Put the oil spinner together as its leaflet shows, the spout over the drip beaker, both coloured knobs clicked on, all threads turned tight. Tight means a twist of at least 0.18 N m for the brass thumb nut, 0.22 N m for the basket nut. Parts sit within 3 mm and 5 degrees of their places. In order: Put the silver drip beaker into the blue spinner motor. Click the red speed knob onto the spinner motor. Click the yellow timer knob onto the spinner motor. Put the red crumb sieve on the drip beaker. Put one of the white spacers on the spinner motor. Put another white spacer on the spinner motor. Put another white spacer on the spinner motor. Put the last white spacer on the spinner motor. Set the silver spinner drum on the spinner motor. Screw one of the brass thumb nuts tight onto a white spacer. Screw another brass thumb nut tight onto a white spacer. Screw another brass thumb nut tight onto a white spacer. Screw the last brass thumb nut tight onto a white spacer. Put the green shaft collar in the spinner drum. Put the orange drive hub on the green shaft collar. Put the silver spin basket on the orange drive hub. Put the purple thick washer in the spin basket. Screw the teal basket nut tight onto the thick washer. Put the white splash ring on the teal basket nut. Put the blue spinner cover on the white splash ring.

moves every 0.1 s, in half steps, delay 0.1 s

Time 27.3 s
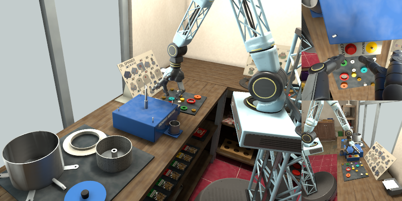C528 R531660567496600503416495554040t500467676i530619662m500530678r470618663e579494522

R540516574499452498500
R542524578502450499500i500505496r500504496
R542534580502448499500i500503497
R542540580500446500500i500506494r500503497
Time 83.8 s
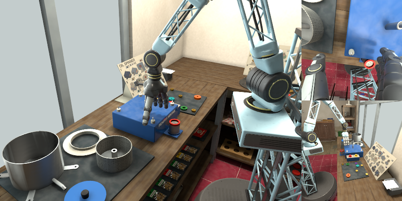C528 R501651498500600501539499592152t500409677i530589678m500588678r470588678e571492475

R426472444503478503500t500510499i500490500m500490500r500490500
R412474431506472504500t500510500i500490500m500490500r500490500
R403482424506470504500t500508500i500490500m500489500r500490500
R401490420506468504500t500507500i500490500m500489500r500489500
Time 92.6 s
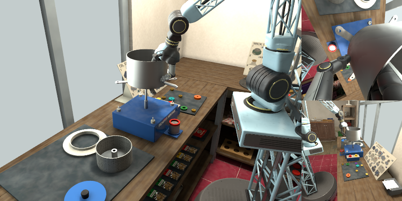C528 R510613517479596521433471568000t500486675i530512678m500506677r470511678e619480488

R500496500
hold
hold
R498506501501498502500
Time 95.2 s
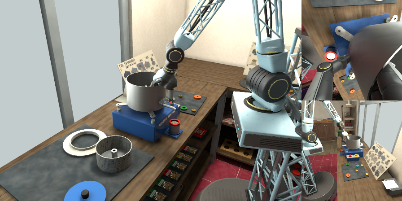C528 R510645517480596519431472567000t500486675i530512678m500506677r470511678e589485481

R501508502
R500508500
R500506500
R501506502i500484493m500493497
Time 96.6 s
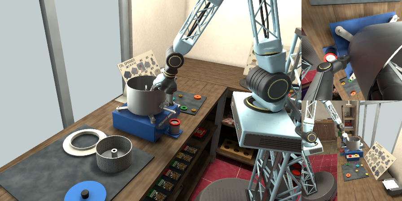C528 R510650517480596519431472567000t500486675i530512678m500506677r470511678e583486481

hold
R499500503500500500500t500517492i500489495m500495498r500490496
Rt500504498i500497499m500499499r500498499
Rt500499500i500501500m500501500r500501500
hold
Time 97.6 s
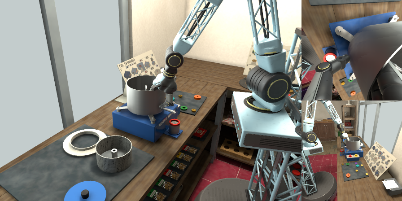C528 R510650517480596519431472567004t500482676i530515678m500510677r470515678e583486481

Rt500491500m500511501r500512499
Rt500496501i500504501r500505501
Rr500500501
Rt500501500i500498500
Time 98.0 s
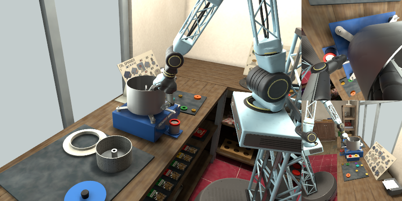C528 R510650517480596519431472567026t500473676i530525678m500523678r470526678e583486481

Rt500501500m500501500r500498500
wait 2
R500474500
R500446500
R502420499
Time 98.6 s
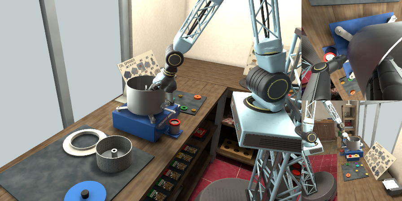C528 R510644517480596519431472567026t500474676i530524678m500523678r470524678e589485481

R500410500
R498402501
R501404502
R501418502
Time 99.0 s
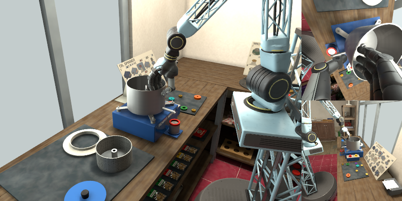C528 R510627517479596519431472567026t500474676i530524678m500523678r470524678e604481484

R500438500
R497466499
hold
R498500501
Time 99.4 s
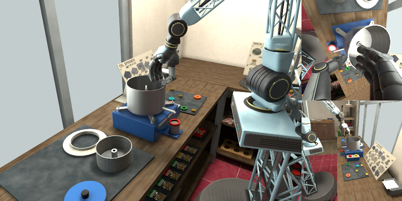C528 R510616517480596519431472567026t500474676i530524678m500523678r470524678e615480487

hold
Ri500501500m500501500
Rt500491504i500514504m500510503r500514503
Rt500469507i500547505m500531506r500547504
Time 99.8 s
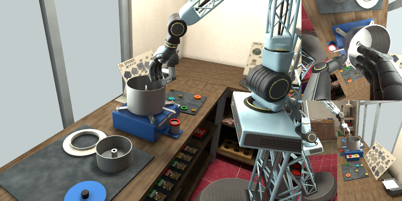C528 R510616517480596519431472567027t500474676i530524678m500524678r470524678e615480487

Rt500447504i500576493m500552503r500576493
Rt500443497i500581478m500553497r500581478
Rt500460494i500557475m500539494r500557475
hold
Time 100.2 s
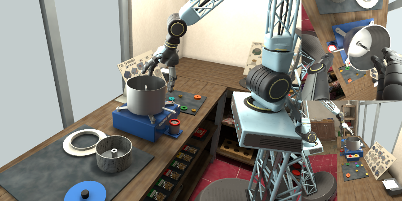C528 R510616517480596519431472567143t500417680i530614666m500583680r470613666e615480487

Rt500489496i500511491r500512491
Rm500502499
R503500501500498500500t500498499m500499500
R512500508502492499500t500504499m500495500
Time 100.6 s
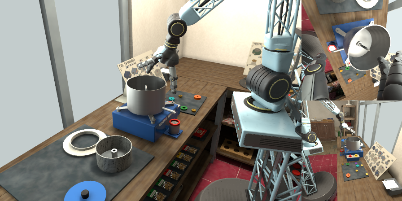C528 R510616517480596519431472567152t500408676i530624657m500590678r470625657e615480487

R523502518503482497500t500508500m500492500
R538502527501474493500t500510499m500490499
R547502534502466490500t500510499m500490499
R557504541504458490500t500509499m500490499
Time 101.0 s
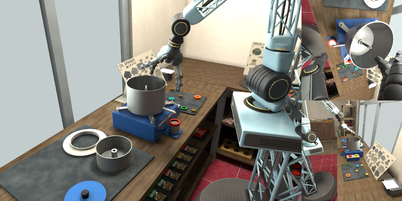C528 R516617521480596518421474555139t500417676i530625657m500580678r470625657e619480489

R564506543504454490500t500507500m500490500
R566506544504452490500t500506500m500489500
R567508545504450490500t500506500m500489500
R565510546504450490500t500507500m500488500
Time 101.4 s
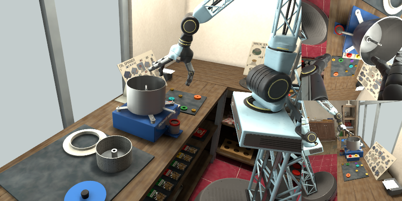C528 R529618530482597514405479524118t500426676i530625657m500567678r470625657e628480492

R563512547504450490500t500508499m500489500e535504522
R562516550504450490500t500508499m500489500e529504522
R560520550502450490500t500508499m500489500
R556526550503452492500t500509500m500488500
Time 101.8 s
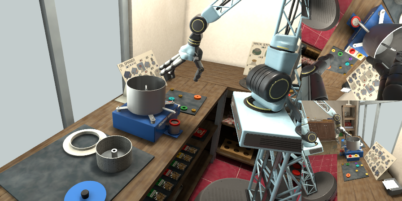C528 R543621540484598509402485486096t500435676i530625657m500553678r470625657e636481497

R552530550503454492500t500509500m500488500
R544534547503458492500t500510500m500488500
R535538542504462494500t500510500m500488500
R527534532502470495500t500509500m500488500
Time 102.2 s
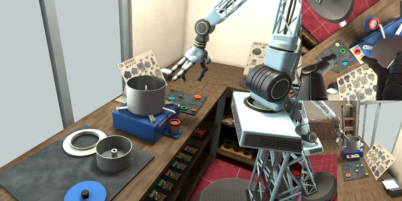C528 R553628550486599505412490454072t500444676i530625657m500539678r470625657e635481500

R517526521501480497500t500510500m500495500
R511518515501486497500t500511500m500495500e448496481
R511518511501490497500t500512500m500496500e430496462
R508518509501490497500t500512500e408500448
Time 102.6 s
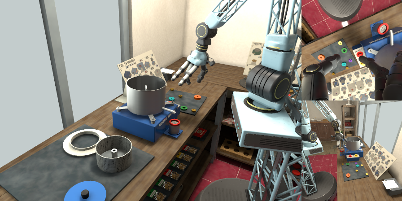C528 R557633555487599504419492441052t500455676i530625657m500531678r470625657e625480498

R507516512502490499500t500512500m500498500e407504450
R506514515502490499500t500502500m500496499r500499501e428506468
R508516514502488499500t500509498i500497502m500484495r500497503e444506487
R509520511502488499500t500502500i500500499m500501500r500499500e454506500
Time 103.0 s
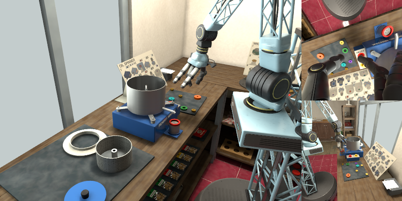C528 R559636557488599504424493436038t500465676i530625657m500526677r470625657e607481489

R508522509500488500500i500501499m500502501e460506508
R508522509500488500500t500501501m500509503r500502498e462508512
R509522511499488498500e462510512
R507522512501488497500e464510513
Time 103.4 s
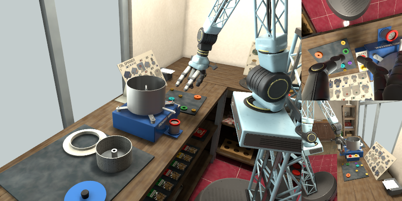C528 R561641559488599502430493429035t500468676i530625656m500526678r470624657e598482490

R507524512502488499500t500501500e466510517
R509530511500486500500
R512538512500484500500
R511544515500484500500
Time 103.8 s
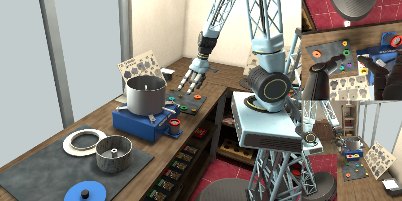C528 R562647562489599501438494422035t500469676i530625657m500528678r470625657e590485494

R513548514502484499500
R512552512501484497500
R511554511499484498500
R507546510500486500500
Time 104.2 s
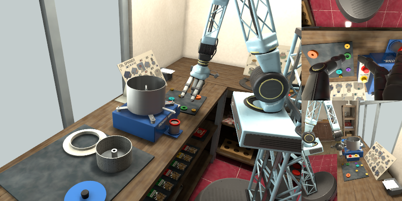C528 R565658564490599500448495415035t500469676i530625657m500528678r470625657e579489503

R504532509
R502524506501496502500
R502524504500496500500
R504526505500494500500e506508539
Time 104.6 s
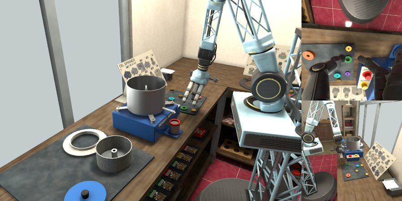C528 R566665566490599499453494412035t500469676i530625657m500528678r470625657e574493512

R502524506500494500500e525504550
R503526507e530504555
R499528507500498500500e523508555
R496532506500496500500e520512557
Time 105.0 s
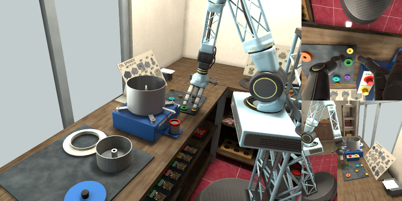C528 R566671567490600499456495410035t500469676i530625657m500528678r470625657e577495522

R497530508e518514553
R497526508e516514548
R496518506e510510533
hold
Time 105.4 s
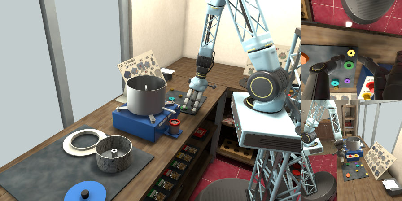C528 R565677569490600499457495410035t500469676i530625657m500528678r470625657e580498534

hold
hold
R500502500m500499500
R500518500t500502499m500497499
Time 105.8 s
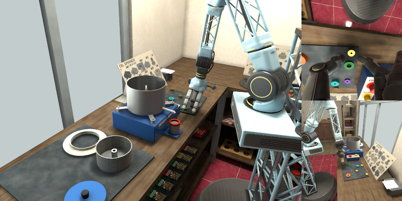C528 R565678569490599499457495410035t500469676i530625657m500528678r470625657e580499535

R500534500t500505499i500496503m500492498r500496503
R500538500t500501500i500499500m500499500r500500501
R500530500i500501499m500500501
R499518498t500502501m500499501
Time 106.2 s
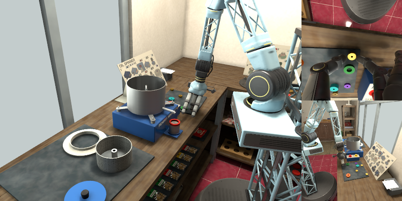C528 R565685569490600499457495410030t500472675i530623658m500524678r470623658e583503545

R500508500t500506500m500496500e518506523
Rt500510500m500495500
Rt500505500m500495500
Rt500500499i500499501m500497499
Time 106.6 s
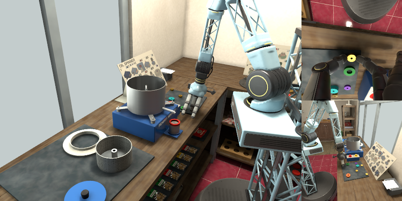C528 R565685569490600499457495410024t500476676i530625656m500523678r470624657e585504548

Rt500503498i500496504m500491496r500497503
Rt500507497i500493506m500486494r500493506
Rt500509497i500493506m500486495
R499498498i500492506r500492506
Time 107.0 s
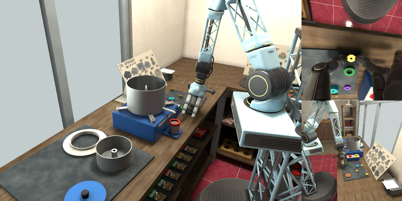C528 R565686569490600499457495410022t500475675i530620661m500520677r470620661e585504548

R497476497500494500500i500492506m500488496r500492506e504482472
R494448496500488500500i500492506r500492506e507464440
R479422485500476500500i500492505r500492505e514450414
R461412475500466500500i500492505r500492505e523448406
